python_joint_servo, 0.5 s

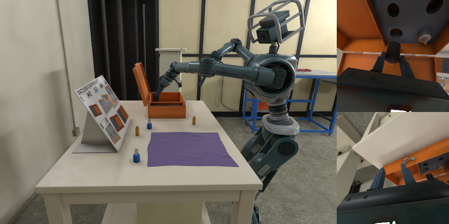R joints 133 49 -124 129 -93 67 -104, 426 -189 169, 42 0 -91, 0 100 0, 44. L joints 98 6 -103 59 -106 61 -123, 683 18 127, 58 -4 -82, 5 100 0, 38. Torso joints 399. Base. Camera 279 1324 441, 23 -92 -31, -97 -25 1
right.servo_j([2.327, 0.862, -2.160, 2.248, -1.615, 1.176, -1.813])
right.gripper.move(0.044)
left.servo_j([1.706, 0.110, -1.804, 1.022, -1.845, 1.067, -2.153])
left.gripper.move(0.038)
torso.move(0.399)
base.move(0.000, 0.000, 0.000)

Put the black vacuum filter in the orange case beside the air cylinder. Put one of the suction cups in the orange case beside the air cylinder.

right.servo_j([2.326, 0.860, -2.160, 2.244, -1.614, 1.176, -1.814])
left.servo_j([1.678, 0.116, -1.823, 1.042, -1.876, 1.040, -2.117])
left.gripper.move(0.028)
